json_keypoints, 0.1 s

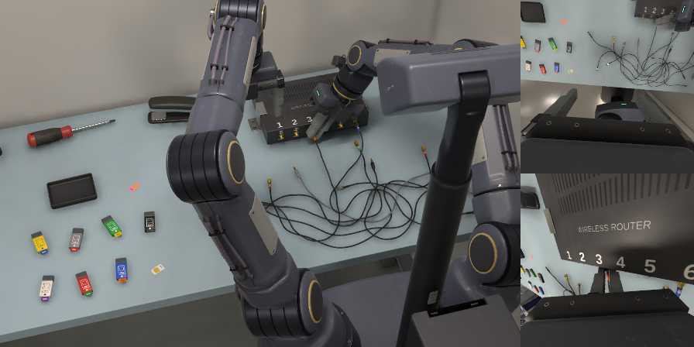R 604 -21 34, 0 50 -87, 0 -87 -50, 7. L 392 183 347, 0 0 -100, 0 -100 0, 110. Camera -686 410 1446, 64 -15 -75, -24 -97 -1
{"right": {"points": [604.4, -80.7, 138.5, 604.3, -9.3, 41.1, 604.4, -32.9, 27.6]}, "left": {"points": [392.6, 183.3, 467.1, 392.4, 118.2, 347.1, 392.3, 248.2, 347.0]}}

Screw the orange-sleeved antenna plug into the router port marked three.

{"right": {"points": [605.1, -79.0, 140.0, 604.7, -3.0, 44.8, 604.9, -40.0, 24.5]}, "left": {"points": [392.5, 183.0, 467.0, 392.4, 118.0, 347.0, 392.3, 248.0, 347.0]}}
